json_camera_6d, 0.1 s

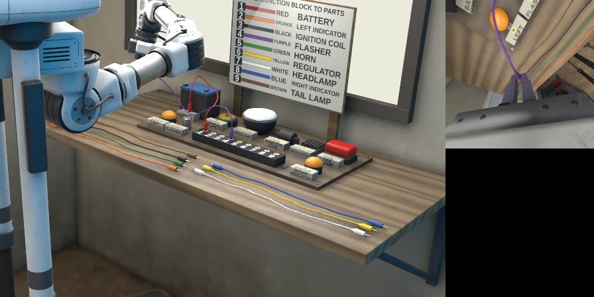R -256 -208 2089, -25 91 34, 10 37 -92, 10. Base. Camera 727, 5 -93 -36
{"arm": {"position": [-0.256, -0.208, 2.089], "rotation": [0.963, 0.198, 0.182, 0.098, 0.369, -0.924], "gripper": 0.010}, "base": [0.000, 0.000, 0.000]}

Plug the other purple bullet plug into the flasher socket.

{"arm": {"position": [-0.242, -0.214, 2.077], "rotation": [0.970, 0.035, 0.240, 0.211, 0.363, -0.908], "gripper": 0.000}, "base": [0.000, 0.000, 0.000]}
